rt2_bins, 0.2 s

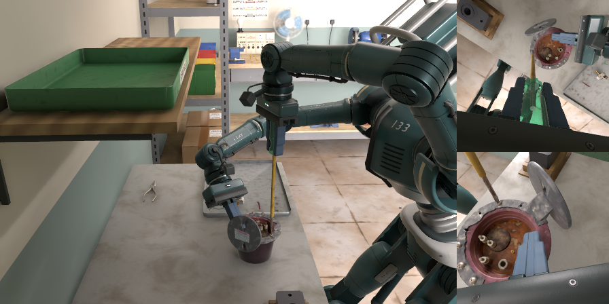R 495 39 100, -36 62 -69, 80 59 10, 0. L 417 76 334, 0 -1 -100, 35 -94 1, 23. Base. Camera 568 956 703, -5 -92 -39, -100 5 -1

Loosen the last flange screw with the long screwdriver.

0 128 128 128 128 128 128 255 128 128 135 126 128 50 254 128 128 128
